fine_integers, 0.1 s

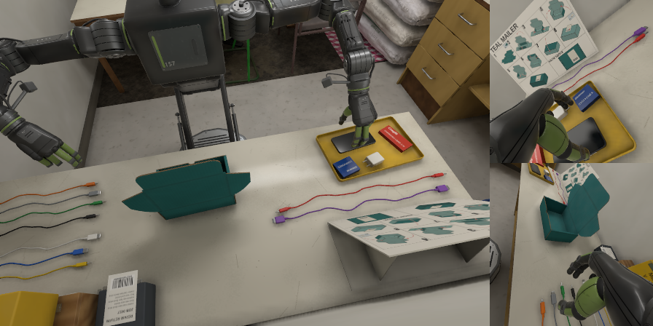R 388 -373 171, 0 0 -100, 60 80 -1, 49, tips 15 15 125, 24 79 125, 6 79 126, -10 40 66, -22 39 59. L 416 511 91, -1 -1 -100, -99 -12 1, 83, tips 15 3 125, 24 -96 126, 7 -96 126, -10 -40 66, -21 -39 60. Base. Camera 870 105 755, -52 5 -85, 17 98 -5
38807,-37286,17149,-9986,-29769,78,4944,1484,1458,12459,2357,7872,12524,614,7932,12556,-1018,4022,6583,-2151,3921,5942,41649,51060,9062,23416,-20691,51,8332,1541,279,12456,2356,-9551,12566,665,-9557,12581,-1035,-3978,6574,-2136,-3913,5958,0,0,0

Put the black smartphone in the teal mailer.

38822,-37273,17145,-9986,-29769,91,4996,1507,1427,12422,2354,7878,12522,619,7980,12557,-1030,4025,6569,-2117,3858,5985,41544,51487,8783,23506,-20771,47,8378,1549,288,12457,2349,-9595,12557,660,-9604,12578,-1041,-3975,6582,-2105,-3917,5967,9,-3,-2
